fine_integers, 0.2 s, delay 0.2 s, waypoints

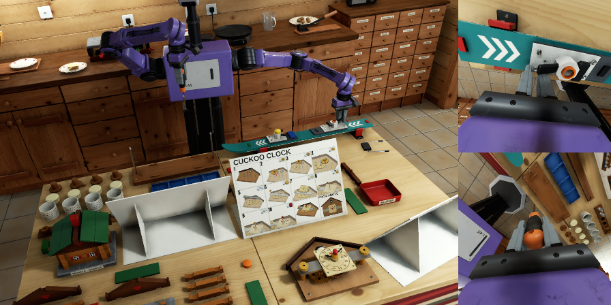R 408 -80 426, -1 0 -100, 93 -38 0, 33. L 321 674 79, -2 -1 -100, 13 -99 1, 15. Base. Camera 1928 -30 1078, -82 7 -57, 13 99 -6
40829,-8034,42642,-26063,-17506,95,3262,32125,67422,7876,31275,1971,-260,1463,0,0,0

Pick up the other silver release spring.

40842,-7985,42664,-26103,-17529,58,39,33520,66034,12667,31279,1976,-263,1463,18,-1,-1
